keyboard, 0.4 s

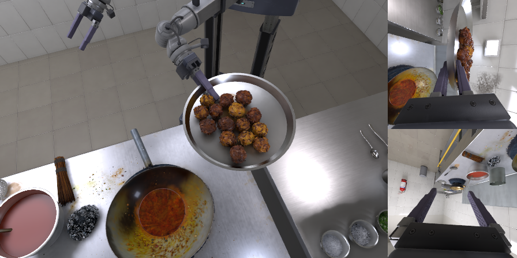R -469 664 759, -60 57 -56, 68 0 -73, 80. L 34 618 448, 58 38 -72, 23 -93 -30, 17. Camera 1903, -4 87 49, 100 4 0

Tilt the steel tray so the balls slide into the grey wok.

L> a100 f1 w13 i1 e14 l1 x17
